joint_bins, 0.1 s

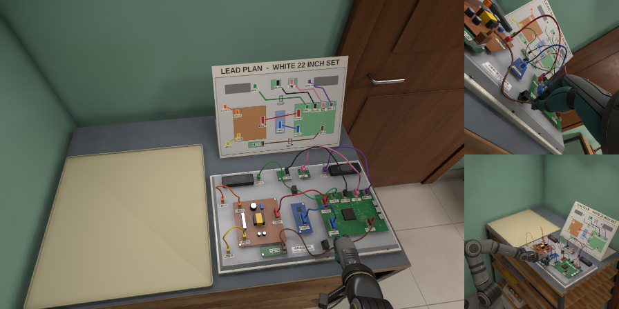R joints 71 -30 78 134 32 0 -8, 487 37 900, 33 -21 -92, 93 -10 36, 0, tips 14 35 106, 16 46 107, 5 37 53. Torso joints 424. Base. Camera 305 331 1601, 58 -7 -81, -12 -99 0

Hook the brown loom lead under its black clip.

132 129 133 128 129 126 129 0 128 128 128 128 128 128 128 128 128 128 128 128 128
